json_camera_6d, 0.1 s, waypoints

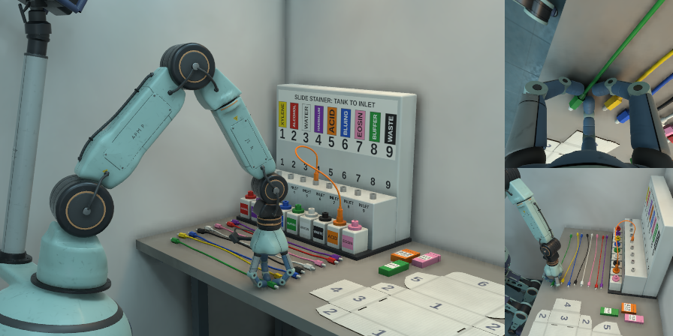R 41 290 1565, 0 98 20, 74 -14 66, 14, tips 0 -17 133, 12 7 132, -13 8 132. Base. Camera 610, 0 -98 -21
{"arm": {"position": [0.041, 0.290, 1.565], "rotation": [-0.676, -0.149, 0.722, 0.737, -0.138, 0.661], "gripper": 0.014, "thumb": [0.000, -0.017, 0.133], "index": [0.012, 0.007, 0.132], "middle": [-0.013, 0.008, 0.132]}, "base": [0.000, 0.000, 0.000]}

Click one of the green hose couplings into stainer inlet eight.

{"arm": {"position": [0.041, 0.291, 1.565], "rotation": [-0.676, -0.145, 0.723, 0.737, -0.133, 0.663], "gripper": 0.005, "thumb": [0.000, -0.012, 0.130], "index": [0.005, 0.003, 0.128], "middle": [-0.006, 0.004, 0.128]}, "base": [0.000, 0.000, 0.000]}
